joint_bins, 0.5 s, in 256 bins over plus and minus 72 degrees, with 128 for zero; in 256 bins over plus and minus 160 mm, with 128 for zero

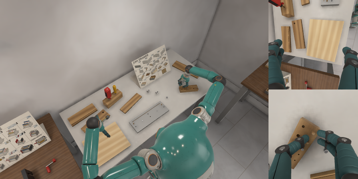R joints 66 99 -67 85 105 -66 -1, 445 -555 56, 4 4 -100, 100 4 4, 18, tips 0 -18 146, 12 17 146, -12 17 146. L joints 143 109 -97 117 116 -84 37, 420 331 336, 28 -23 -93, -96 -2 -28, 126, tips 0 80 143, 12 -79 144, -12 -79 144. Torso joints 432. Base. Camera -112 448 1403, 48 -36 -80, -61 -79 -2

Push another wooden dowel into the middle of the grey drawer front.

130 127 124 127 129 130 127 38 128 128 128 128 128 128 128 128 128 130 128 128 128 128 127 128 255 128 128 128 128 128 128 128 128 128 126 128 128 128
